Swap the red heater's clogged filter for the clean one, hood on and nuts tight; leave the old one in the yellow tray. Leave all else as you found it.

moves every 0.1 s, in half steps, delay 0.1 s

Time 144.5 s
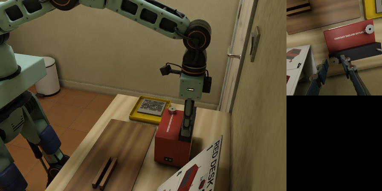C532 R533622402500600500515500599040e451529424

R500500500499398502500
R500500500500398500500
R500500500500396500500
R500500500500396500500
R500500500500398500500
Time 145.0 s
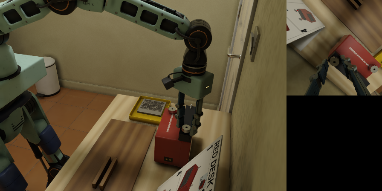C532 R533622402500600500420500560040e450530419

R499502502500398500500
R500502500500396500500
R500500500500396500500
R500500500500398500500
R500500500500406500500
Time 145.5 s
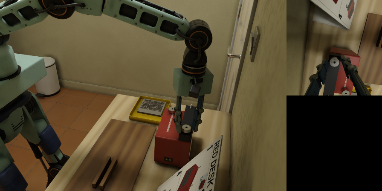C532 R533622402500600500406500467040e448531415

R502500501500440500500
R500500500500480500500
R500500500
hold
R500500500500500500474
hold
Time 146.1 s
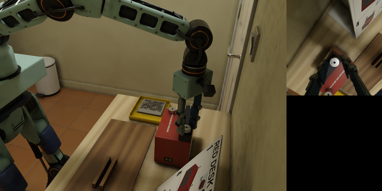C532 R533622402500600500418500442040e448532414

hold
hold
hold
hold
R502498501500506500500
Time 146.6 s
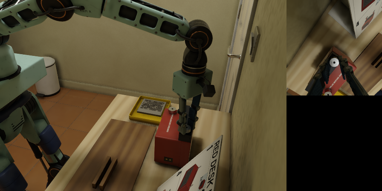C532 R533622402500600500418500442026e448532414

R502498501500534500500
R502498501500566500500
R502498501500590500500
R502500501500602500500
R502500501500608500500
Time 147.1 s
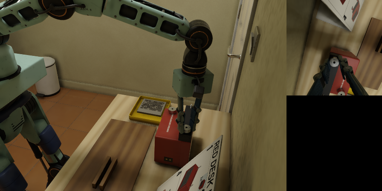C532 R533622402500600500401500483026e449531416

R502498501500608500500
R502498501500608500500
R502498501501610498500
R502498501500610500500
R502498501500608500500
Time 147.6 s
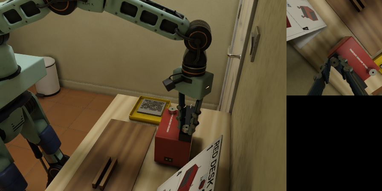C532 R533622402500600500443500582026e450530421

R502498501500608500500
R502498501500610500500
R502498501498608499500
R503498499498608499500
R503498499500608500500
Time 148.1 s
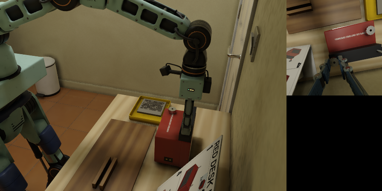C532 R533622402500600500542500591026e452529426

R503498499500610500500
R501498498498608499500
R500498500498608499500
R500498500498610499500
R500498500500610500500
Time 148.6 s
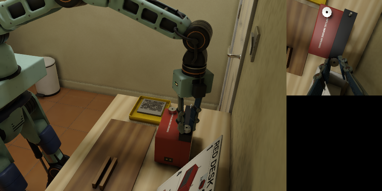C532 R533622402500600500600500509026e453530430

R500498500500608500500
R500498500500608500500
R500498500500608500500
R500498500500610500500
R500498500500610500500
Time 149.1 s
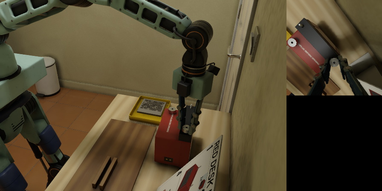C532 R533622402500600501559500419026e454531435

R500498500500602500500
R500498500500564500500
hold
hold
hold
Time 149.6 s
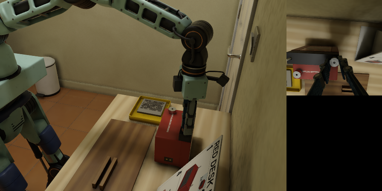C532 R533622402500600500503500400026e455531437

R500498500500484500514
R500498500500464500500
R498500499499436502500
R498502499499410502500
R500500500500398500500
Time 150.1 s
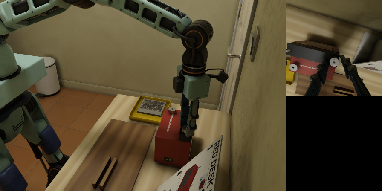C532 R533622402500600500540500408040e454531435

R500500500500398500500
R500500500500398500500
R500500500500398500500
R498500499500396500500
R500500500500398500500
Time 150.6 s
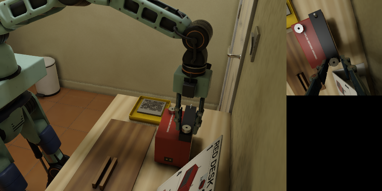C532 R533622402500600500598500482040e453529431

R500500500500396500500
R500500500500396500500
R500500500500398500500
R500500500499398502500
R500500500499396502500
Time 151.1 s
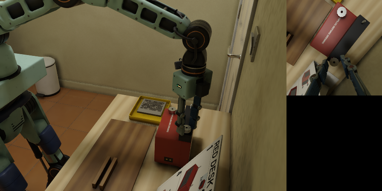C532 R533622402500600500569500573040e452529426

R500500500500398500500
R500500500500396500500
R500500500500396500500
R500500500500396500500
R500500500500396500500
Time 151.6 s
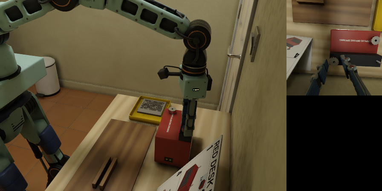C532 R533622402500600500477500597040e450529422

R500500500500398500500
R500502500500396500500
R500500500500396500500
R500500500499398502500
R500500500499398502500
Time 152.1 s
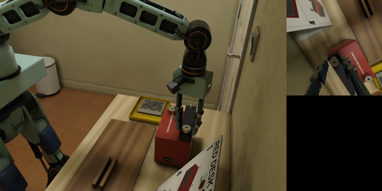C532 R533622402500600500410500544040e449530418

R500502500500398500500
R500500500500396500500
R500500500500404500500
R500500500500440500500
R500500500500480500500
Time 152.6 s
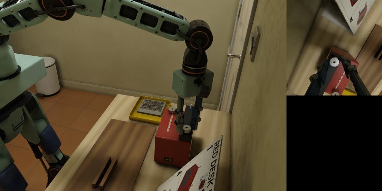C532 R533622402500600500416500446040e448532414

hold
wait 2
R500500500500500500500
R500500500500500500474
R499500497
hold
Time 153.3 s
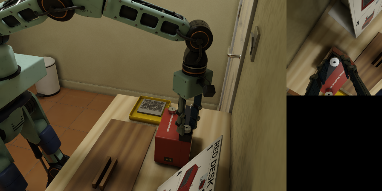C532 R533622402500600500418500443038e448532414

hold
hold
hold
R500500500500518500500
R500500500500550500500
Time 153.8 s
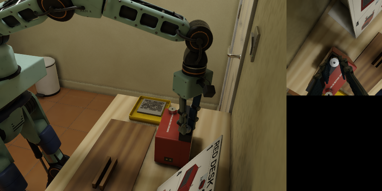C532 R533622402500600500415500448026e448532414

R500500500500578500500
R500500500500596500500
R502500501500606500500e502500508
R502500501500608500500
R502500501500608500500
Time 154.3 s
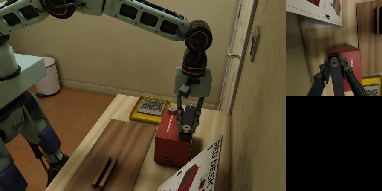C532 R533622402500600500406500535026e449531417

R502500501500608500500
R502500501500608500500
R502500501500610500500
R502500501500608500500
R503500499500608500500
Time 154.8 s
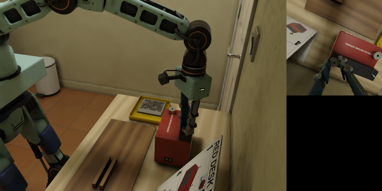C532 R533622402500600500482500598026e450530422

R503500499500610500500
R503500499500608500500
R503500499498608499500
R501500498498610499500
R501500498498608499500
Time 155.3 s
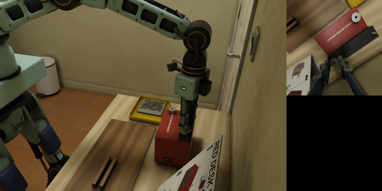C532 R533622402500600500576500566026e452529426

R501500498500610500500
R501500498500608500500
R499500497498608499500
R499500497498608499500
R499500497500608500500
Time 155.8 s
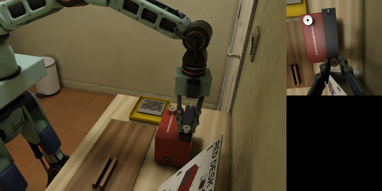C532 R533622402500600501595500468026e453530431

R499500497500608500500
R498500499499610502500
R498500499499610502500
R498500499499610502500
R498500499499584502500
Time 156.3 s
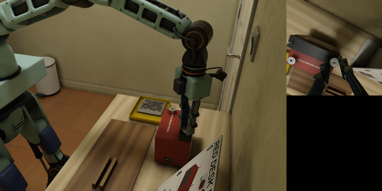C532 R533622402500600500520500402026e455531436

R498500499500538500500
R498500499500510500500
hold
hold
R497500501499484502514
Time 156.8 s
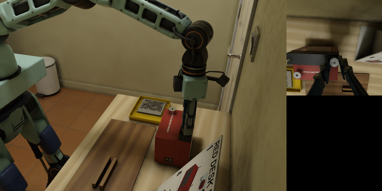C532 R533622402500600500502500400026e455531436

R497500501499464502500
R500500500500432500500
R502498501500404500500
R500500500500394500500
R500500500500392500500
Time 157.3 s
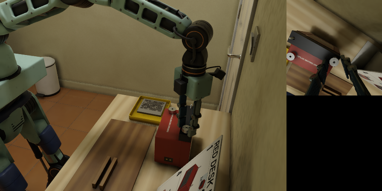C532 R533622402500600500566500425040e454530434

R500500500500394500500
R500500500500394500500
R500500500500394500500
R500500500500394500500
R500500500500392500500
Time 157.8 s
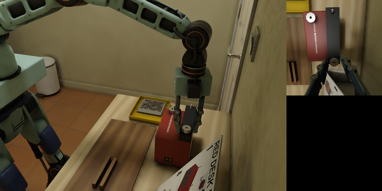C532 R533622402500600500599500517040e452529429

R500500500500394500500
R500500500500394500500
R500500500499392502500
R500500500499392502500
R500500500500394500500
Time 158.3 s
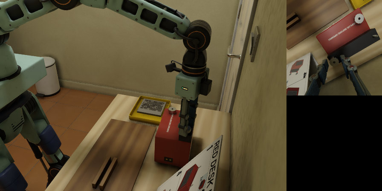C532 R533622402500600500546500589040e451529425

R500500500500392500500
R500500500500392500500
R502500501500392500500
R500500500500394500500
R500500500500394500500
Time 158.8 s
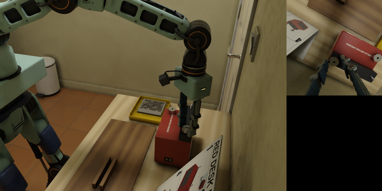C532 R533622402500600500440500580040e450530420

R498500499499392502500
R500500500499392502500
R500502500500394500500
R500502500500392500500
R500500500500392500500
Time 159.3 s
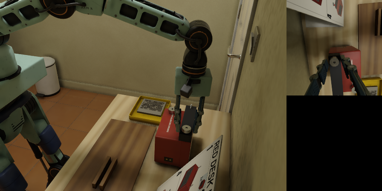C532 R533622402500600500401500490040e449531416

R500500500500392500500
R500500500500400500500
R500500500500438500500
hold
hold
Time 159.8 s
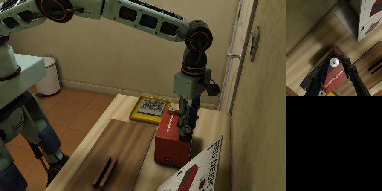C532 R533622402500600500430500429040e448532413

R500500500500500500500
hold
R500500500500500500460
hold
hold
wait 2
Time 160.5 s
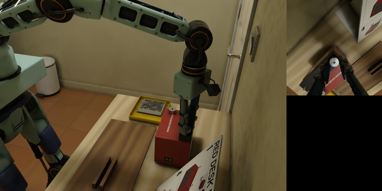C532 R533622402500600500430500429026e448532413

hold
R500500500500506500500
R500500500500534500500
R500500500500564500500
R500500500500586500500
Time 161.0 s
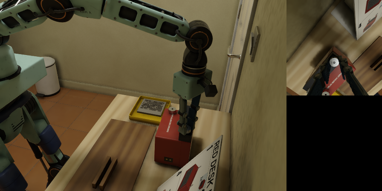C532 R533622402500600500414500449025e448532414

R500500500500596500500
R502500501500602500500
R502500501501602498500
R502500501501602498500
R502500501500602500500
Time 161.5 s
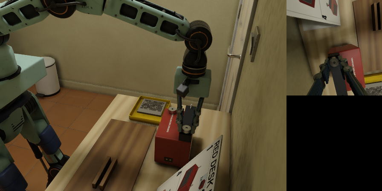C532 R533622402500600500405500531025e449531417

R502500501500602500500
R502500501500602500500
R502500501500602500500
R502500501500602500500
R502500501500602500500
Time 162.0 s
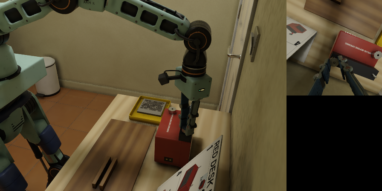C532 R533622402500600500482500598025e451530422

R502500501500602500500
R502500501500602500500
R502500501500602500500
R502500501500600500500
R502500501498600499500
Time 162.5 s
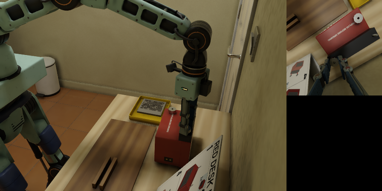C532 R533623402500600500565500576025e452530426

R502500501498592499500
R502500501500582500500
R500500500500570500500
R500500500500562500500
R500500500500554500500
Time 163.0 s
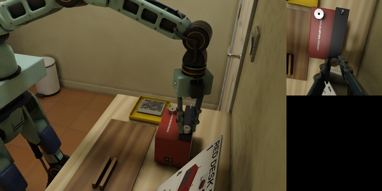C532 R533623402500600500600500503025e453530430

R500500500500548500500
R500500500500546500500
R500500500500544500500
R500500500500540500500
R500500500500538500500
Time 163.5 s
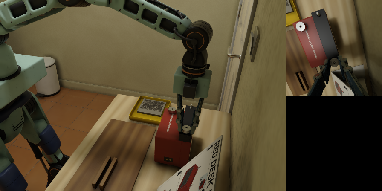C532 R533623402500600500592500461025e453530432

R500498500500534500500
R500498500500534500500
R500498500500536500500
R500498500500534500500
R500498500500526500500
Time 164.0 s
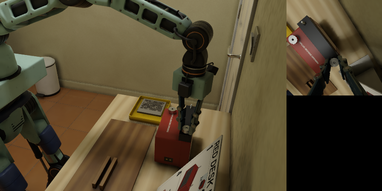C532 R533623402500600500575501434024e454531433

R500498500498516499500
R500498500498514499500
R500500500500496500500
hold
hold
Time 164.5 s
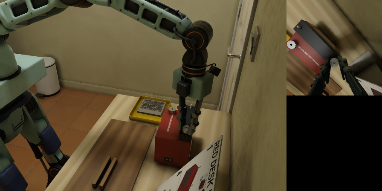C532 R533623402500600500572500430024e454531434

hold
hold
R500500500500498500518
hold
hold
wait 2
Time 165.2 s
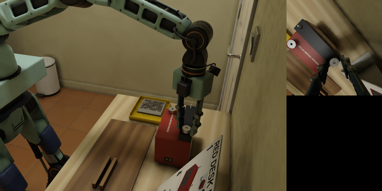C532 R533623402500600500572500431042e454531434

hold
R500498500500490500500
R500492500500472500500
R500486500500450500500
R499482502500430500500
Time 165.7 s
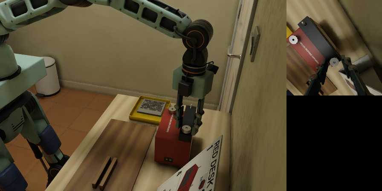C532 R533621402500600500582500443042e454530433

R498482503500418500503
R499484509500410500500
R499490513500408500500
R497494517502406501500
R494496520502408501500
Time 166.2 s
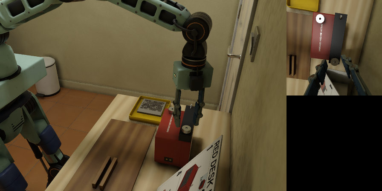C532 R532617405500600500596500529045e451526431

R495498523500406500500
R494500525500406500500
R494500525500406500500
R495500523500406500500
R496500526500408500500
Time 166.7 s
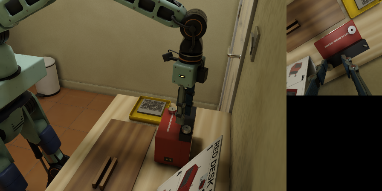C532 R531617411500600500536500593045e449522430

R496502526500406500500
R495500523500406500500
R495500523500408500500
R495500523500408500500
R494502525500406500500
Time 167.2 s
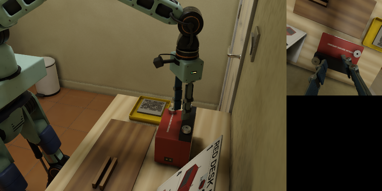C532 R530617418500600500450500586045e447520428

R496500526500406500500
R496500526500406500500
R495500523500408500500
R495502523502408501500
R495502523502406501500
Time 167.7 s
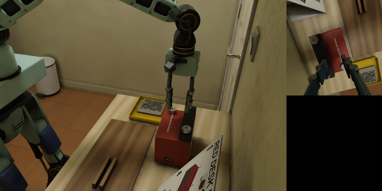C532 R528617424500600500403500523045e446519426

R495502523500406500500
R494500525500406500500
R494500525500408500500
R495500523501410498500
R497500524501412498500
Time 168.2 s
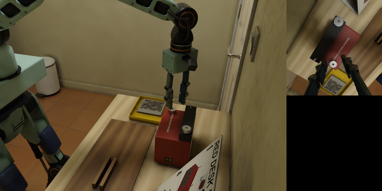C532 R527618431500600500421500439045e445519423

R496500521500420500500
R497502520500430500500
R498502515500444500500
R495502511500454500500
R497500508500466500500
